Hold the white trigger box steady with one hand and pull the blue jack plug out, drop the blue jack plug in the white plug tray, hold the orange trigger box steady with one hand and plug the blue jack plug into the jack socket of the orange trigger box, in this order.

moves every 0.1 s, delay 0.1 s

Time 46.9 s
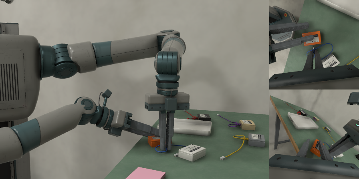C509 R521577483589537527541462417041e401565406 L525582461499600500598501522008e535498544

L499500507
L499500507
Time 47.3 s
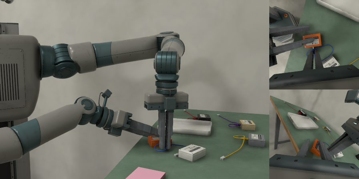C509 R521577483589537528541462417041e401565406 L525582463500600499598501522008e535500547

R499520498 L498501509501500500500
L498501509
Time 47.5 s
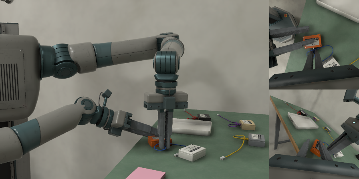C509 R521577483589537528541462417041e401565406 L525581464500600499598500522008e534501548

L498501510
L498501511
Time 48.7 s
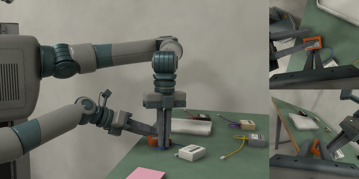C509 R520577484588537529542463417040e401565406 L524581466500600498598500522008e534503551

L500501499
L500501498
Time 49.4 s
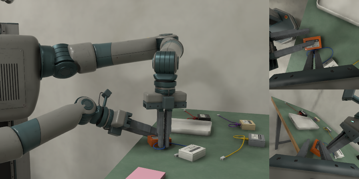C509 R520577484588537528542463417041e401565406 L524582466500600501598500522008e534501549

L500500499499500500507
L500498499
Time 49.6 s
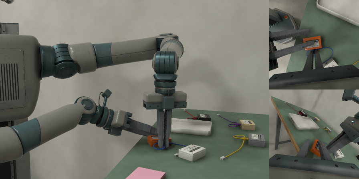C509 R520577484589537528542463417040e401565406 L524582466500600501598500522018e534501549

R500520494 L500495499
L501487498
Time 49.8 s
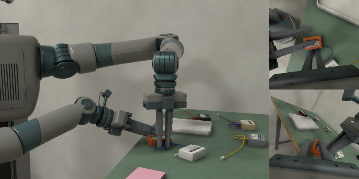C509 R520577484588537529542463417040e401565406 L524581466500600500598500522015e534501549

L501478496
R500518494 L501467496
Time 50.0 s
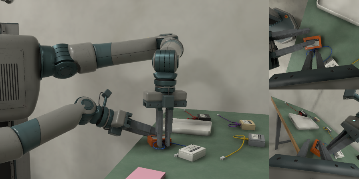C509 R520577484588537529542463417040e401565406 L524579465500600500598500522015e534500549

R499514494e503490497 L502460496501499500504
R498507494 L508462492501494500500e500487493
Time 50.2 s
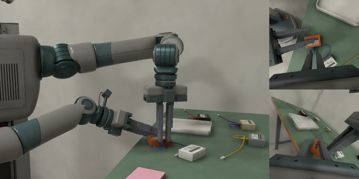C509 R520577484588537529542463417040e401564406 L525573465500600500598500522016e534498549

R496499494 L516469486500489500505e500485487
R495489494 L523483482500483500500
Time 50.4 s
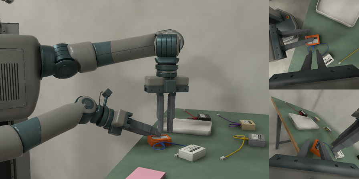C509 R520577484588539528543464417040e402562405 L527566463500600500597500526024e534495547

R492478495 L527493479500480500505
R483469496 L529501478500479500500
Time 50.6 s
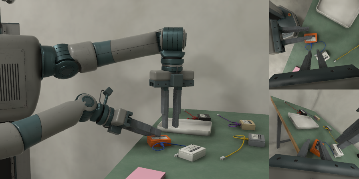C509 R520575482587541528543465417039e402559404 L531563460499600500593501536029e534492543

R472468493 L529507479500480499500
R463471490e487485477 L526514481500484499500
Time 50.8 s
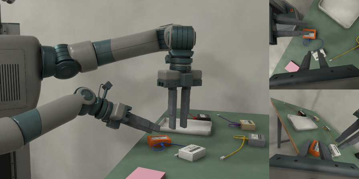C509 R517570481586542528543466416039e401556401 L537564455499600500588501548029e534490539

R459472488e483486475 L520520485500489499500
R460476488e483488477 L512518491
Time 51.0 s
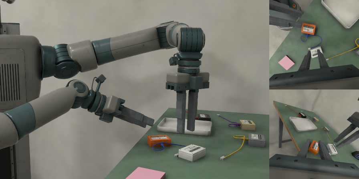C509 R510564479586542527543466416039e398554396 L542567452499600501583500556029e534489535

R465479490e484490480 L506513496
R473485493 L502506499499499499500
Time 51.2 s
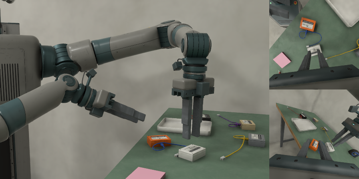C509 R503560477586542527543466416039e395552392 L544570451499600501581500559029e535489534

R482490496 L500503500
R490495497
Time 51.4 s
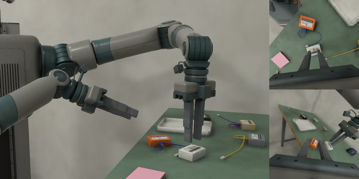C509 R499558476586542527543466416039e393551390 L544571450499600500581500559029e535489534

hold
L499500500
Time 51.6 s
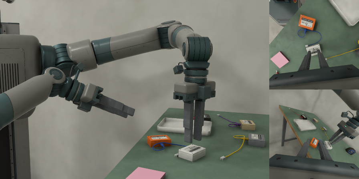C509 R497557475586542527543466416039e393551389 L544571450500600500580500559029e535489534

hold
hold
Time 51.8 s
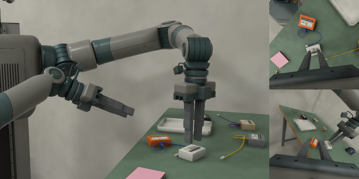C509 R497557475586542528543466416039e393551389 L544572450500600500580500559029e535489534

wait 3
R499500501 L497498501
hold
hold
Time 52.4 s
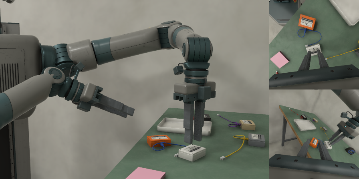C509 R497557475586542528543466416039e393551389 L544572450500600500580500559029e535489534

hold
hold
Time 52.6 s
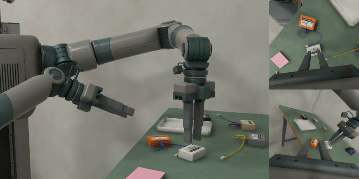C509 R497557475586542528543466416039e393551390 L544571450500600500580500559029e535489534

L499502500
L499505500
L499510500
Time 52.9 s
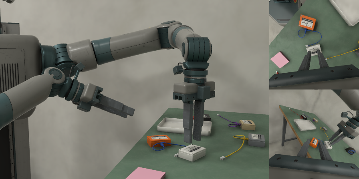C509 R497557475586542528543466416039e393551389 L544572450500600500580500559029e535490533

L499513500
L498514501e502508497
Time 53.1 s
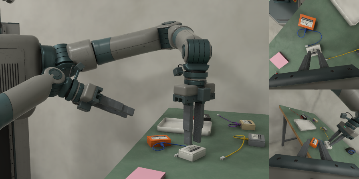C509 R497557475586542528543466416039e393551389 L544574450500600500580500559029e535490533

L498511501
L499508501
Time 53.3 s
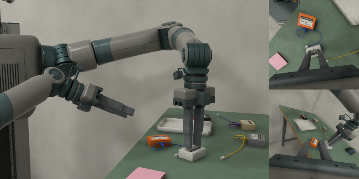C509 R497557475586542528543466416039e393551389 L544577450500600500580500559029e535492533

hold
L502505502500498500500
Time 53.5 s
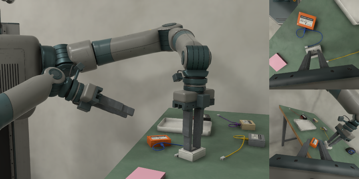C509 R497557475586542528543466416039e393551390 L544577450500600500580500559029e535492533

L506505504500495500500
L513505509500491500500
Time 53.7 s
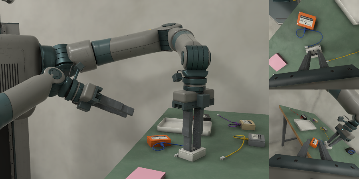C509 R497557475586542528543466416039e393551390 L544577450500600500580500560029e535492533

L519505514500486500500
L523505518500482500500
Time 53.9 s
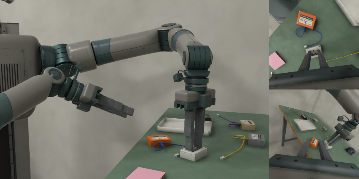C509 R497557475586542528543466416039e393551389 L547577451500600500576500565029e535493535

L524505521500479500500
L522505524501478500500
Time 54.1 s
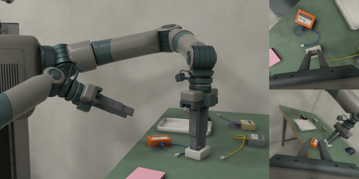C509 R497557475586542528543466416039e393551390 L552577455500600499566500575028e535494537

L520505527501477500500
L515505529500476500500
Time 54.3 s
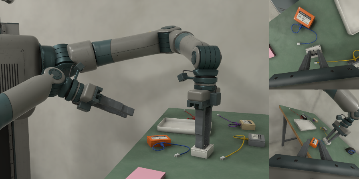C509 R497557475586542528543466416039e393551390 L555577458500600500558500582028e535495541

L511505530500476500500
L506505531500476500500
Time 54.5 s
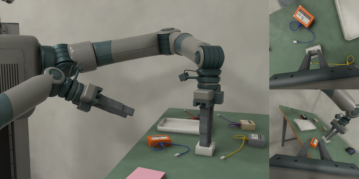C509 R497557475586542528543466416039e393551390 L558577463500600500545500589028e534498546

L502505531501476501500
L498505531501478501500
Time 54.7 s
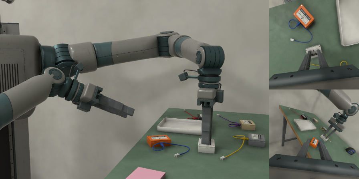C509 R497557475586542528543466416039e393551390 L559577468500600500532500595028e534501550

L494505529500480500500
L494505524500485500500
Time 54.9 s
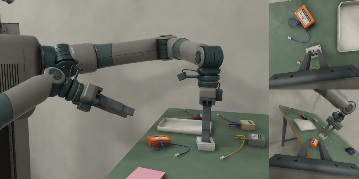C509 R497557475586542528543466416039e393551389 L559577473500600500519500598028e533505556

L494504517500489501500
L496502510
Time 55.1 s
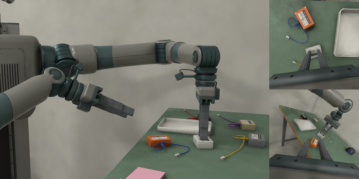C509 R497557475586542528543466416039e393551389 L558577477500600500510500600028e532509559

L497497505
L498488503
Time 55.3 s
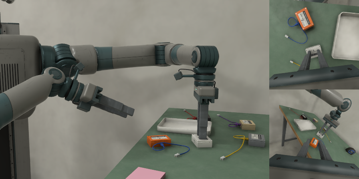C509 R497557475586542528543466416039e393551389 L557577478500600500506500600028e532510559

L499477501500500500506
L501461500
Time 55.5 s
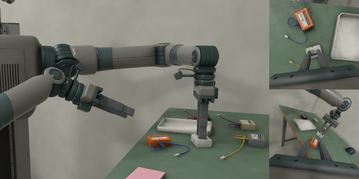C509 R498557475586542528543466416039e393551389 L558575479499600500506500600029e532510560

L502451500500500500504
L504448500e501483493
